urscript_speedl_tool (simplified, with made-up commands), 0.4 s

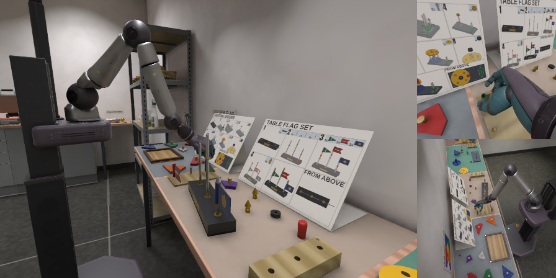R -11 261 948, 14 86 50, 96 0 -27, 25, tips 15 19 124, 15 74 126, 7 44 74, -10 40 66, -22 39 60. Base. Camera 353, 0 19 98, 100 0 0

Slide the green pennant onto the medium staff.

speedl(in_tool([-0.026, -0.002, 0.041, 0.00, 0.00, 0.00]), a=5)
rq_move(208)
set_thumb([0.000, 0.012, 0.000])
set_index([0.000, -0.020, 0.000])
set_middle([0.000, 0.000, 0.000])
set_ring([0.000, 0.000, 0.000])
set_little([0.000, 0.000, 0.000])
set_base([0.000, 0.000, 0.000])
